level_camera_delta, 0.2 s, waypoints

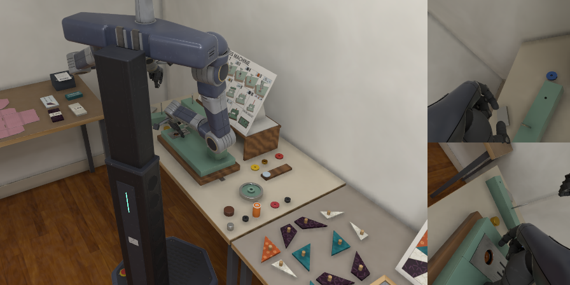R -165 1024 1622, 34 91 23, -53 -2 85, 46, tips 14 4 124, 15 87 125, 7 44 73, -10 40 64, -22 39 58. L -271 888 1836, 0 100 0, -13 0 -99, 12, tips 17 -28 106, 18 -66 108, 6 -44 74, -10 -40 66, -22 -39 59. Base. Camera 1879, 0 56 83, 100 -1 0

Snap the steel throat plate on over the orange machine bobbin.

R500501499500500500499t504501500i500500500m500500501r500500502l501500502 L500500500500500500499t500500500i500500500m500500500r500500500l500500500
